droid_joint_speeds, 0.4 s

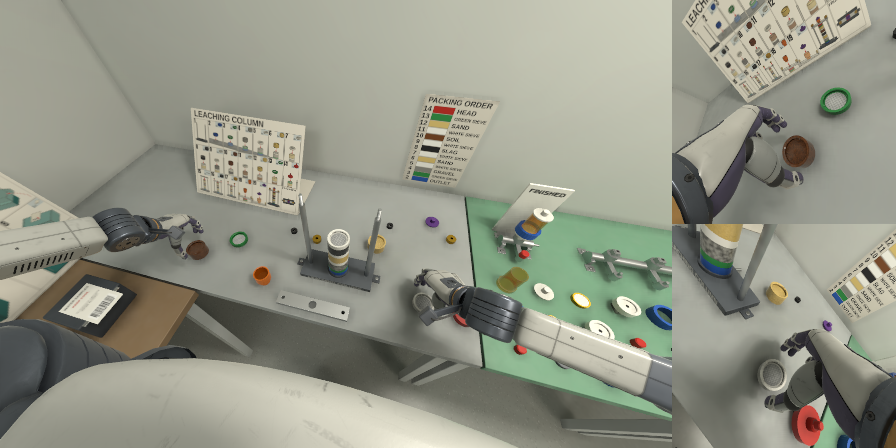R joints 47 57 -86 127 18 -58 63, 416 -148 46, 0 0 -100, 92 39 1, 77, tips 15 1 124, 24 93 126, 6 93 125, -10 40 66, -21 39 60. L joints 87 98 -122 106 47 -25 48, 406 542 63, 0 0 -100, -98 -19 0, 77, tips 15 -1 124, 23 -93 125, 6 -93 125, -10 -40 66, -22 -39 60. Torso joints 729. Base. Head 15 51. Camera 123 19 654, 61 16 -78, 26 -97 0

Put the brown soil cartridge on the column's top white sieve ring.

[0.00, 0.00, 0.00, 0.00, 0.00, 0.00, 0.00, 0.20, 0.000, 0.000, 0.000, 0.000, 0.000, 0.000, 0.000, 0.000, 0.000, 0.000, 0.000, 0.000, 0.000, 0.000, 0.000, 0.00, -0.06, -0.09, -0.05, -0.15, 0.07, 0.17, 0.26, 0.000, -0.015, 0.000, 0.000, 0.013, 0.000, 0.000, 0.013, 0.000, 0.000, 0.000, 0.000, 0.000, 0.000, 0.000, 0.000, 0.000, 0.000, 0.000, 0.00, 0.00]
